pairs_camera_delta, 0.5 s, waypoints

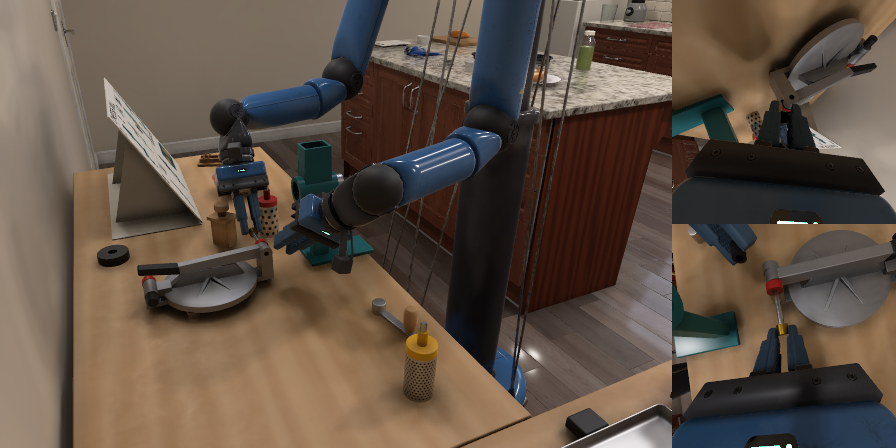R -165 6 1018, 21 97 -10, -93 17 -32, 15. L -87 33 917, -67 37 64, -74 -37 -55, 16. Base. Camera 532, -1 -89 -45

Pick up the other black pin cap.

R: position x=+5 y=+5 z=-10 grip=-15 | L: grip=-16 | base forward=+0 left=+0 turn_left=+0.0
